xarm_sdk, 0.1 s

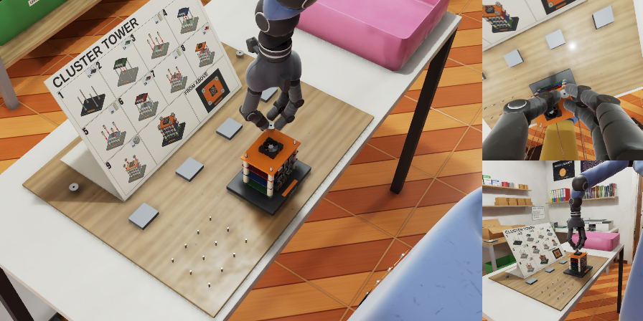R 590 -72 149, 0 2 -100, -12 -99 -2, 4, tips 0 -14 177, 15 13 178, -15 13 178. Camera -79 463 1088, 51 -35 -78, -57 -82 0
arm.set_servo_cartesian([589.7, -72.0, 148.7, -179.0, 0.2, -6.6])
arm.set_gripper_position(25)
arm.move_thumb(0.0, -14.2, 176.8)
arm.move_index(15.2, 12.8, 178.0)
arm.move_middle(-15.2, 12.7, 177.9)

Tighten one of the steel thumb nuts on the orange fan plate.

arm.set_servo_cartesian([588.7, -71.7, 148.4, -178.9, 0.2, 17.4])
arm.set_gripper_position(24)
arm.move_thumb(0.0, -14.2, 176.9)
arm.move_index(15.2, 13.1, 177.9)
arm.move_middle(-15.2, 12.5, 178.6)
